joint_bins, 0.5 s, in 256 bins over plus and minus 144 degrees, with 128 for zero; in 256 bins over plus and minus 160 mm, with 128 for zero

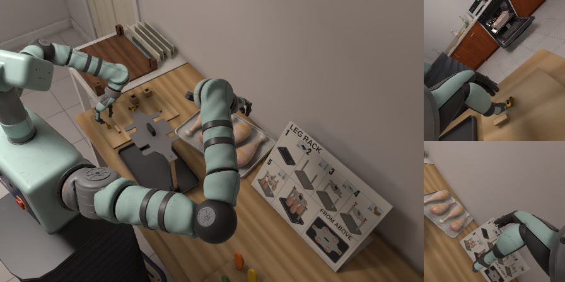R joints 73 94 -43 118 -122 95 -162, 436 -317 449, 0 0 -100, 100 0 0, 81, tips 13 -10 103, 18 89 104, 3 90 105. L joints 67 53 -94 79 142 -107 -115, 381 297 68, 0 0 -100, 100 -6 0, 27, tips 13 -20 104, 17 -59 105, 3 -59 105. Torso joints 351. Base. Camera -155 -769 1262, 47 43 -77, 67 -75 0

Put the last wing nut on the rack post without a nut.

128 128 128 128 128 128 128 255 128 128 128 128 128 128 128 128 128 126 126 129 124 126 129 126 85 128 128 128 128 128 128 128 128 128 128 128 128 128
